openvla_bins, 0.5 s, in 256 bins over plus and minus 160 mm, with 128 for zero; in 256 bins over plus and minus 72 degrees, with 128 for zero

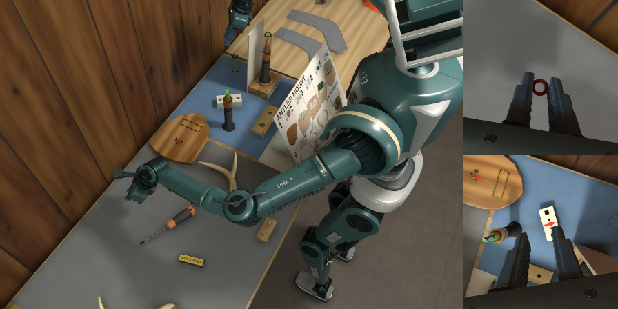R -14 -392 1334, -34 56 76, -4 -81 58, 25. L -332 130 1282, -55 41 72, 15 -81 57, 17. Base. Camera 1187, -1 -58 -82

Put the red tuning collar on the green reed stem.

128 128 128 128 128 128 57 187 53 127 128 138 143 0 128 128 128
